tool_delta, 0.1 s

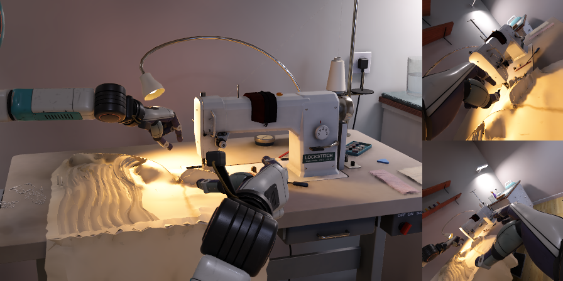R 42 287 770, -43 17 89, 88 -13 45, 93, tips 15 -10 122, 21 103 119, 4 105 123, -13 105 119, -28 101 98. L -102 402 1295, 24 91 34, -62 41 -67, 0, tips 17 -41 122, 21 -76 123, 5 -29 82, -8 -26 74, -18 -28 68. Camera 532, 0 29 96, 100 -1 0

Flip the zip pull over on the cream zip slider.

R500500500 L501500497499499501501t498498500i500500500m501501500r500500500l502499500
